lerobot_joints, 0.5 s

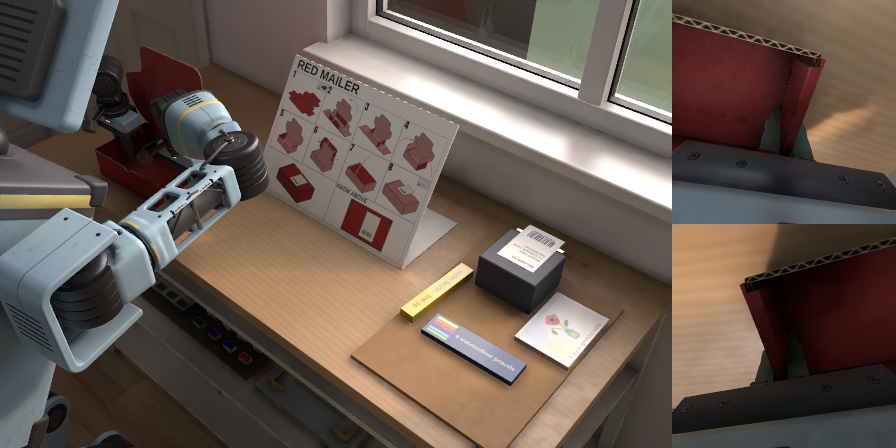R joints 127 8 -101 78 92 -80 76, 559 3 15, 6 -2 -100, 11 99 -1, 9. L joints 122 39 -93 90 86 -84 45, 584 222 19, 6 0 -100, 11 99 1, 10. Torso joints 304. Base. Camera -374 -970 1009, 65 41 -64, 54 -84 0
{"right_j1.pos": 126.8, "right_j2.pos": 7.5, "right_j3.pos": -101.0, "right_j4.pos": 77.7, "right_j5.pos": 92.0, "right_j6.pos": -80.3, "right_j7.pos": 76.5, "right_grip.pos": 9, "left_j1.pos": 122.2, "left_j2.pos": 39.3, "left_j3.pos": -93.5, "left_j4.pos": 90.2, "left_j5.pos": 86.1, "left_j6.pos": -83.8, "left_j7.pos": 44.6, "left_grip.pos": 9, "t1.pos": 304.0, "forward.pos": 0.0, "left.pos": 0.0, "turn_left.pos": 0.0}

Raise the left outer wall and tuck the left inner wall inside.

{"right_j1.pos": 126.2, "right_j2.pos": 6.8, "right_j3.pos": -101.9, "right_j4.pos": 77.1, "right_j5.pos": 91.5, "right_j6.pos": -80.4, "right_j7.pos": 76.6, "right_grip.pos": 8, "left_j1.pos": 122.8, "left_j2.pos": 38.5, "left_j3.pos": -93.5, "left_j4.pos": 90.2, "left_j5.pos": 85.9, "left_j6.pos": -85.4, "left_j7.pos": 44.8, "left_grip.pos": 11, "t1.pos": 303.4, "forward.pos": 0.0, "left.pos": 0.1, "turn_left.pos": 0.0}
